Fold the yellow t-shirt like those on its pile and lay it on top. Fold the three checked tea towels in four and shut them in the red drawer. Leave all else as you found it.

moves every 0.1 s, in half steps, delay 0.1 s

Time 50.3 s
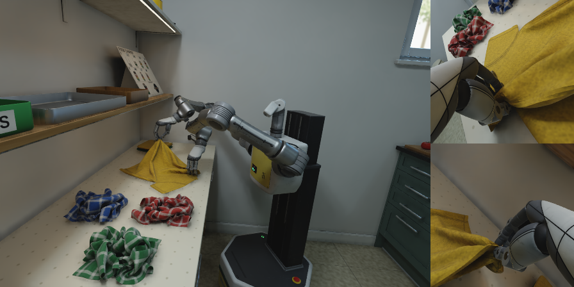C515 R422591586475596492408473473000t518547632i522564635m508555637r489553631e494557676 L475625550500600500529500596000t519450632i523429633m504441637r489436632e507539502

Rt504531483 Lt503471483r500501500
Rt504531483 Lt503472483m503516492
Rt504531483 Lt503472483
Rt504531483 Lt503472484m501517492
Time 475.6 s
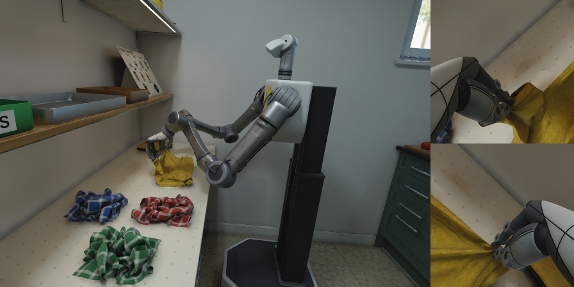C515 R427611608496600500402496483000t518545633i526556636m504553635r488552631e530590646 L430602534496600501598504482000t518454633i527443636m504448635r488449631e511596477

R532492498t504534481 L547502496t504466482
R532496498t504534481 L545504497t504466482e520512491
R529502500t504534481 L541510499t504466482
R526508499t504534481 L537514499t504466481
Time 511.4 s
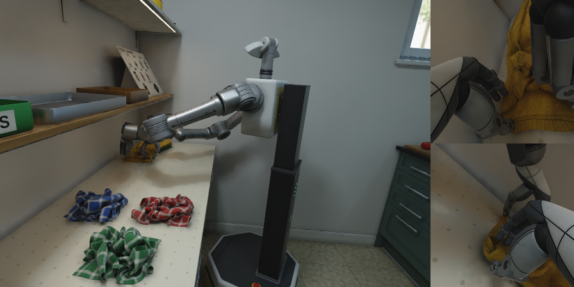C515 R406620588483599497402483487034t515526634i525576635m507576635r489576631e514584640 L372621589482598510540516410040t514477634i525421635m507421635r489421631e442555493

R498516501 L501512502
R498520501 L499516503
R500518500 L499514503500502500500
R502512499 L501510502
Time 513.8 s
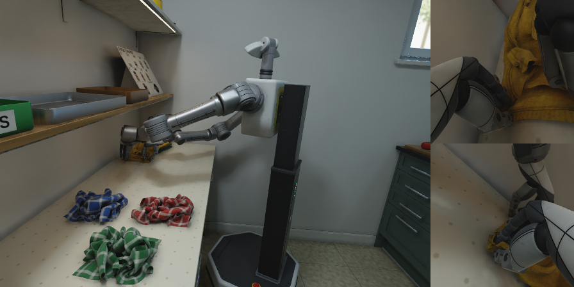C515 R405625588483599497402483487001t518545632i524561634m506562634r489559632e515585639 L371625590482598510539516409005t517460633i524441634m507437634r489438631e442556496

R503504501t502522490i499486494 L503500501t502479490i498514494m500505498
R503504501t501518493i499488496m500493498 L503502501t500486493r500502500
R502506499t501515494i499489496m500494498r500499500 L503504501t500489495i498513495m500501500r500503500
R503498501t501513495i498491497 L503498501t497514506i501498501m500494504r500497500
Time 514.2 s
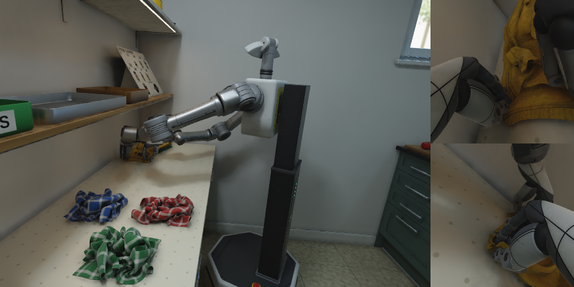C515 R405625588483598497402483487001t518545632i525561634m506562634r489559632e515585638 L371625590482598510539516409000t520446628i524440634m506444631r489441631e442556496

Rt501513495r500498500 Lt498507504i500501500m500496503r500499500
Rt501513495m500494498 Lt499496500i498507498m500499501r500501500
Rt501514495 Lt501482492i498512495m500505497r500504500
Rt501514495 Lt501483493m500505498
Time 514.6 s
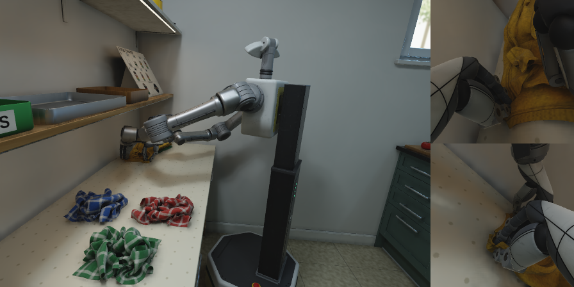C515 R405625588483598497402483487001t518544632i525561635m506562635r489557632e515585638 L371625590482598510539516409000t518453632i524441634m506441634r489441631e442556496

Rt501512495m500495498 Lt501486494i498510496r500502500
Rt502520491i498487495m500492497 Lt502480490i497514494m500505499
Rt504531484i497480491m499489495 Lt503474485i497519491m500507497r500501500
Rt504531483 Lt503473485i497520491
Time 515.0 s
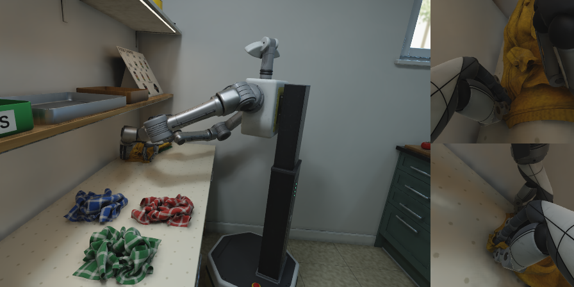C515 R405625588483598497402483487001t518545632i525561635m507562635r489557632e515585638 L371625590482598510539516409000t519449631i524441635m506445633r489444631e442556496

Rt504531483 Lt503474485m500506497r500501500
Rt504531483m500488495 Lt502477487r500501500
Rt504531484 Lt502477486i495522490r500502500
Rt504531483r500499499 Lt502477486m499504498
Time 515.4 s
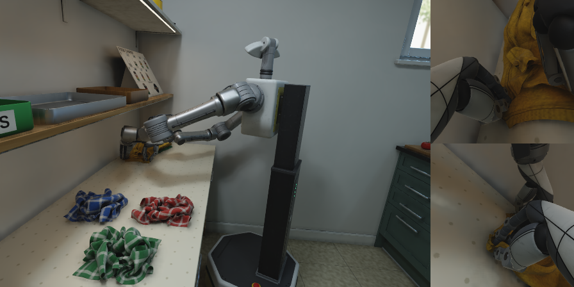C515 R405625588483598497402483487000t518546632i527561635m506562635r489557632e515585638 L371625590482598510539516409000t520445630i525439636m507448632r489445631e442556496

Rt504531483i495480491r500498499 Lt502477486
R503498501t504531483m500487494 L503498501t502477487
Rt503530484 Lt502478487m500503499
Rt503530484i491485493 Lt502478487i492520491
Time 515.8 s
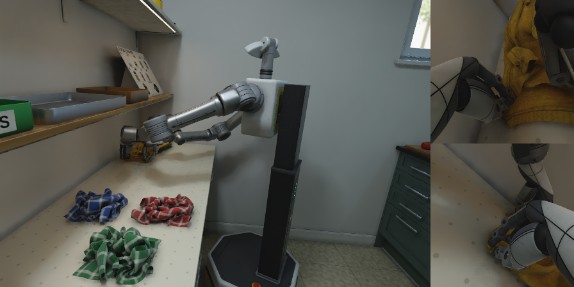C515 R405625588483598497402483487000t518548632i531556634m506561635r489556631e515585638 L371625590482598510539516409000t520443629i529442635m506450631r489446631e442556496

Rt503530484r500499500 Lt502478487m500503499r500501500
Rt503530483m500486494r500498500 Lt502478487i493522490
Rt503530483i490484493 Lt502477486i497527488
Rt503530483 Lt502477486
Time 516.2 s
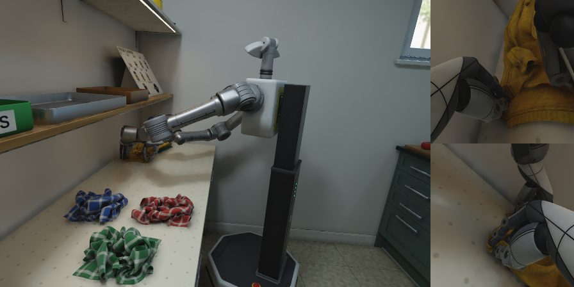C515 R405625588483598497402483487000t518549632i531557634m507562636r489555631e515585639 L371625590482598510539516409000t520443629i525438637m506451631r489447631e442556496

R503496501t503530483i492481491 L504496500t502477486r500501500
R503490501499500503500t503529484i498476489 L506488499503498503500t502477486
R503480501500500504500t503529484 L506480499508498503500t502477486i493524489
R503472501501500506500t503529484i492481491m499485493r500499500 L507470501511498504500t502477486
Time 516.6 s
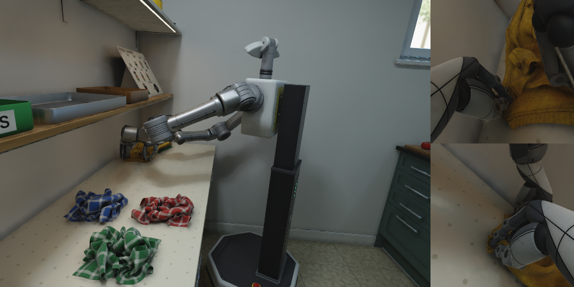C515 R405624588482598497403482487000t519550631i527559635m507562636r489554631e515585639 L371624590481597511540518410000t520442629i527439636m506451631r489448631e443556495

R503466503499500507500t503529484i495479490 L509464500511498506500t502477486m500502499
R503462503498500510500t503529484i498477489 L507464501515498509500t502477486
R502462505499502512500t503529483 L504464505518498510500t502477486
R501464506498502514500t503529483 L502464510520500511500t501482490i493522491m500501500r500496500
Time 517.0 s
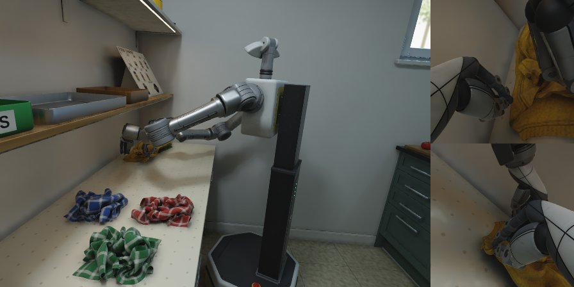C515 R405616588476597497404475487000t519550632i525561636m506561636r489554631e516585641 L372616590476595521540529413000t520442629i528439636m506452631r489448631e445558489

R499466507499502516500t503529484 L501466511522500510500t502491494i495517494m500499501
R497470508500504513500t503529484 L500470513520502511500t500499498i495511496m500497502r500497500
R499474507499502512500t503529484 L498476514518502510500t499506501i495504499m500495503
R500480504500502509500t503529483 L500482513512500508500t498509502i497502500m500494503
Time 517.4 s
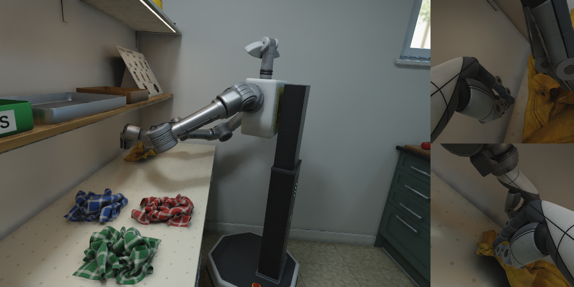C515 R404610590466594496407466490000t519550632i525561636m506562636r489554631e518587642 L371609593469589534537544418000t520445630i528441636m506451632r489445631e448563487

R500488504498502505500t503529483 L501488511509500505500
R501492502499500503500t503529483
Rt503529483 L503496501
Rt503529483 Lt499504501
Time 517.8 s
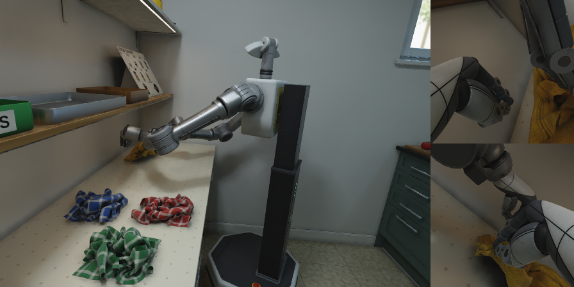C515 R403608591463593496408463490000t519551632i525561636m506562636r489554631e519588642 L370608595467586539535550421000t519450631i527441637m506448633r489445631e450566487

Rt503529483
Rt503529483
Rt503529483
R504500500499500503500t503529483 L504498500497498499500t499505501i500499500m501496501r500498500
R504500500500502504500t503529483 L505500498494498496500t498514502i502491501m501490502r500490501
R506502499499504507500t503529483 L510502498492496493500t496523502i502482501m500478503r500481501
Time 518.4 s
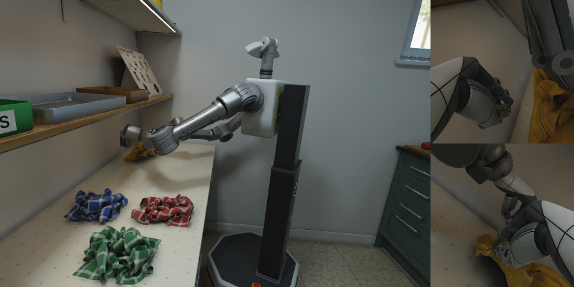C515 R403608590462592496408462491000t519551632i525561636m506562636r489554631e519588642 L370608595468587538536548420000t518454631i526441637m506444634r489443631e450566487

R506506499499504512500t503529483 L511502495489494490500t496522501i501480500m500484500r500479500
R506510499500504513500t503529483 L511506495485492487500i499487499m500486499r500487499
R508512499500504513500t503529483 L511510495483490486500t499506500i498494499r500494499
R508512499498504514500t503529483e521520488 L510512498483490486500i498499499m500496500
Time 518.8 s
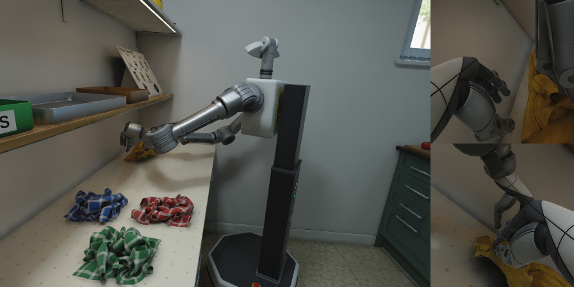C515 R404609590454589497411454494000t519550632i524561636m506562636r489554631e523592640 L372610593474592528544538418039t514478633i527421637m507424635r489422631e449564488

R508512499499504516500t503529484 L509512500483492486500t500500501
R508516499500506515500t503529484 L507516501483494486500t500499501
R507518497500506513500t503529483 L507518501484496485500t500498501i499501499
R507518497500506513500t503529483r500499500 L504522500484496485500
